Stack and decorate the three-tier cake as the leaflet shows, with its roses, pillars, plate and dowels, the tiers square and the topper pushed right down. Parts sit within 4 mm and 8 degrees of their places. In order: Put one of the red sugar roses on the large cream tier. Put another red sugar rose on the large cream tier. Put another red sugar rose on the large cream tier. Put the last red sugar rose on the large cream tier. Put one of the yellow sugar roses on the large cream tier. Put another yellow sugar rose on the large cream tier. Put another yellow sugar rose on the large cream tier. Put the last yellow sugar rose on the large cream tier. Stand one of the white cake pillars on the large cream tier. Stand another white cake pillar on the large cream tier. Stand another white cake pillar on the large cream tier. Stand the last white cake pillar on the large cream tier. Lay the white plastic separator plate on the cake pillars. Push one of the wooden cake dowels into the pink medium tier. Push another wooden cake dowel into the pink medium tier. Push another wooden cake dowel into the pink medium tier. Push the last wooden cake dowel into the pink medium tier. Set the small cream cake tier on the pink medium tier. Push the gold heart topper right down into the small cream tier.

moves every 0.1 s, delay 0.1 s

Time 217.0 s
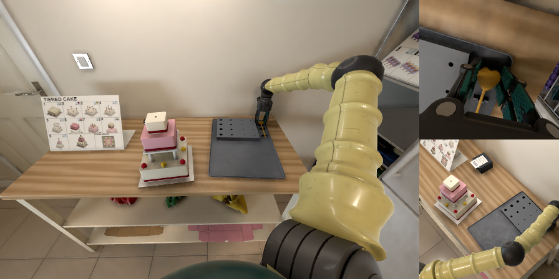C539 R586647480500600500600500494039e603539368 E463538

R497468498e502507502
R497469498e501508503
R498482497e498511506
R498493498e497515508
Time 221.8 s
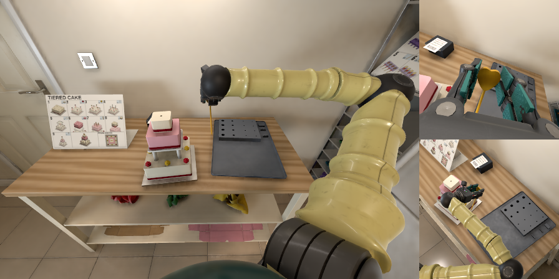C538 R501567410494551586600500508039e625545363 E463538

R465475472511498502500
R463474470512498501500
R463473469513499501500e455453504
R464474469512499501500e452456503
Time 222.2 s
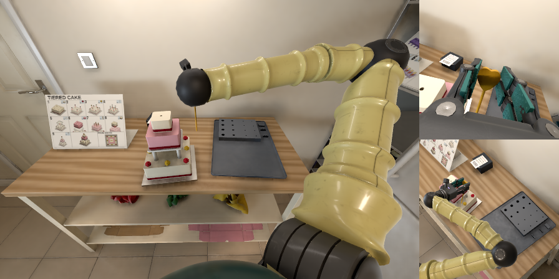C538 R486556397491534593600500510039e609526366 E463538

R464476470512498501500e450458500
R464477471512498501500e449454492
R465478471511499501500
R468481473510499501500
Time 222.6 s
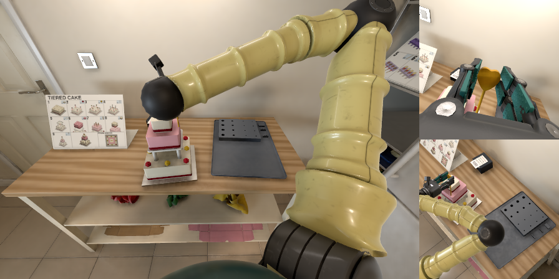C538 R469545384488516598599500512039e587506365 E463538

R473487478509499501500
R480494484508499501500e465474487
R486500488505499501500e474478486
R492503491503499501500e483486490
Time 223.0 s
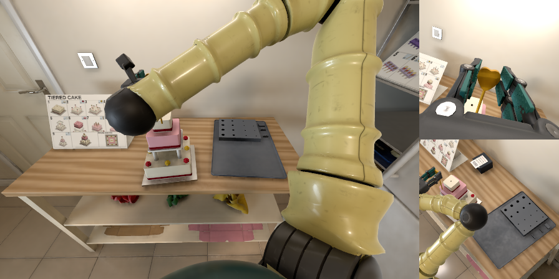C538 R457539373486501599599500514039e565489358 E463538

hold
hold
hold
R499499499
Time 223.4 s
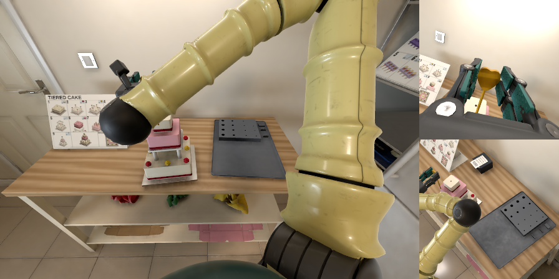C538 R455540372485500599599500515039e564488357 E463538

hold
hold
R501499501
R501498501
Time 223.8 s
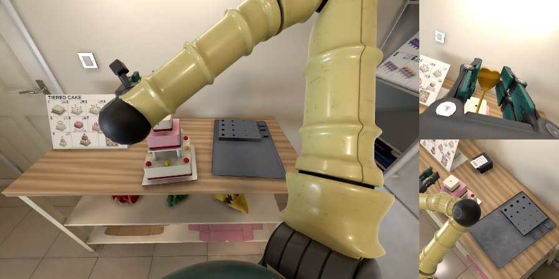C538 R455540372485500599599500515039e564488357 E463538

hold
hold
R498499512
R496499526
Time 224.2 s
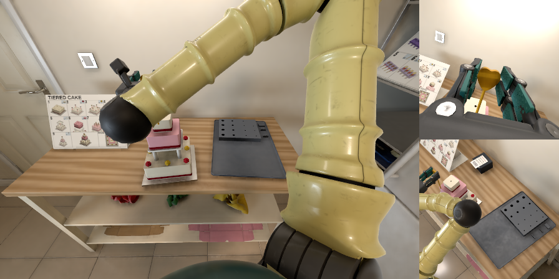C538 R456540372485500599599500515039e564488357 E463538

R494499537e510512510
R494500541e511515512
R495503533e507512509
R497505519e503508506
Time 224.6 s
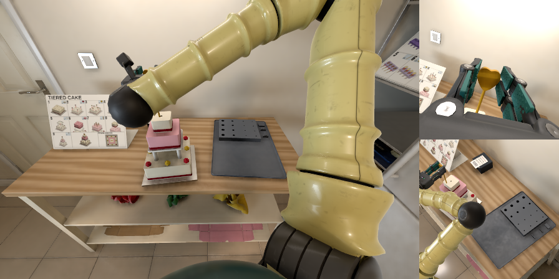C538 R453539387486500599599500514039e568492360 E463538

R498505507e500504504
R499505501500500499500e499502502
R500505500
R500505500
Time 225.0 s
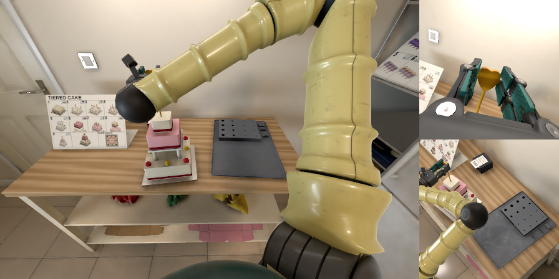C538 R453542392486500599599500514039e568494362 E463538

R500505499
R499504499
R499503500
R500501500
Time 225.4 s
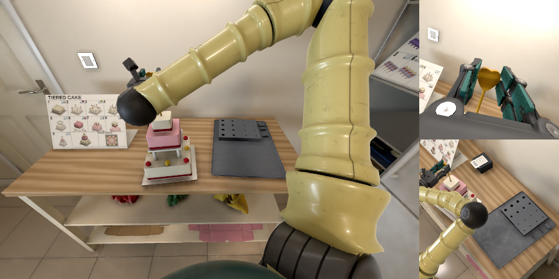C538 R453543392486500599599500514039e567495363 E463538

hold
hold
hold
hold
R500506499
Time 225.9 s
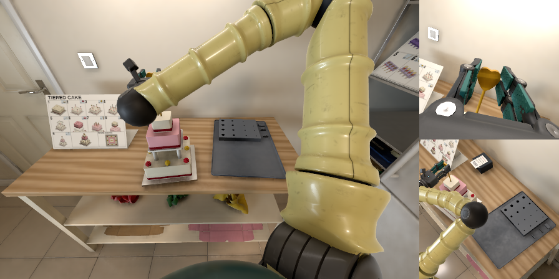C538 R453544392486500599599500514039e567495363 E463538

R500514499
R499525500
R500533500e478493499
R500538499e469483491
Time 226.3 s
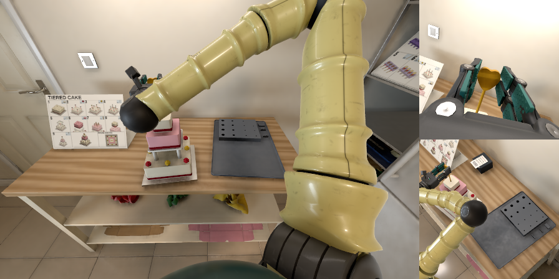C538 R453550392486500599599499514039e564496365 E463538

R500538498e463480487
R500536499499501500500e460481485
R501530500e462483485
R501519500e475490491
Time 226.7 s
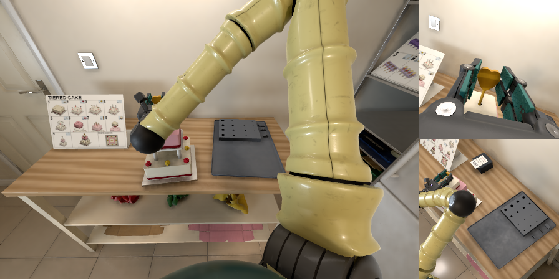C538 R453567392485499599599500515039e549488360 E463538

R500509499499500500526
hold
R500501500
hold
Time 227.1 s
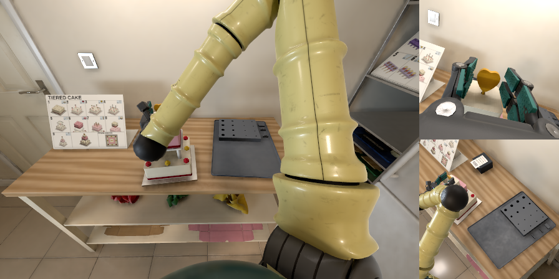C538 R453573392485500599599500515065e542486358 E463538

hold
hold
hold
hold
R501498489
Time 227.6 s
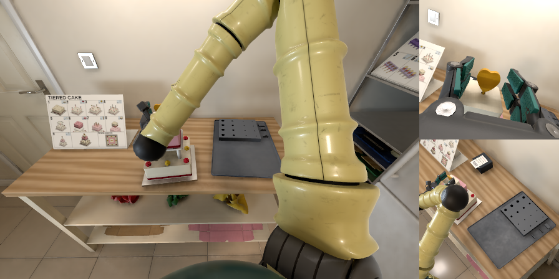C538 R453573392485500599599500515065e542486358 E463538

R503495479e490486483
R505489471e488475471
R504481468501501500540e495477472
R504476470500501500540e506482477
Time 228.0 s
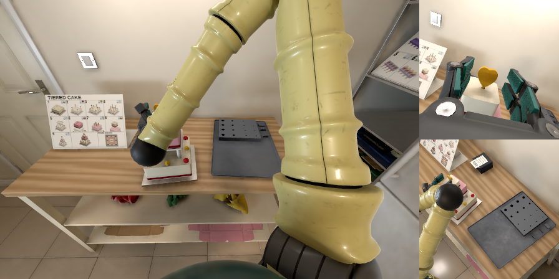C538 R454570385485500599599500515065e539480351 E463538

R504476475499501500540e513484480
R502477481500500500522e512487483
R500481487e510491487
R499490494500501500500e505495493
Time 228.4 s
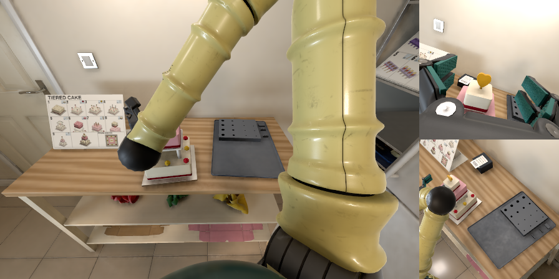C538 R455560373485500599599500515112e543473342 E463538

Re501499498
R499500500
hold
R500499499
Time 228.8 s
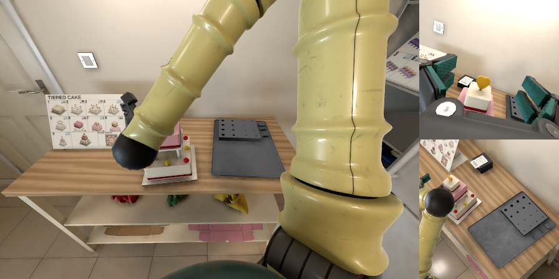C538 R455558372486500599599500514112e544472340 E463538

hold
hold
hold
hold
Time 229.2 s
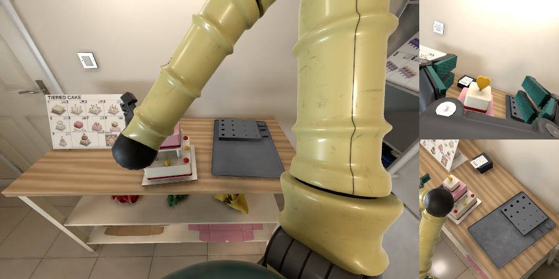C538 R455557372486500599599500514112e544472340 E463538

hold
hold
hold
hold
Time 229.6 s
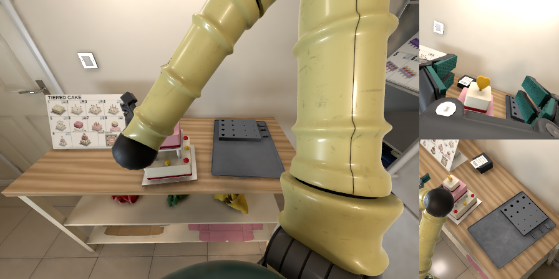C538 R455557372486500599599500514112e544472340 E463538

hold
hold
hold
hold
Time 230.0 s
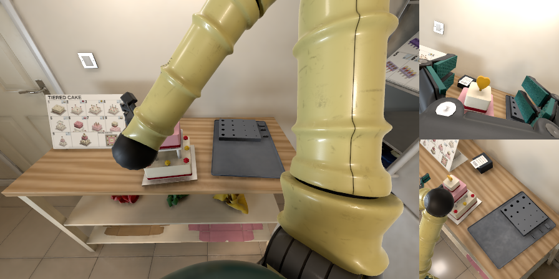C538 R455557372486500599599500514112e544472340 E463538

done
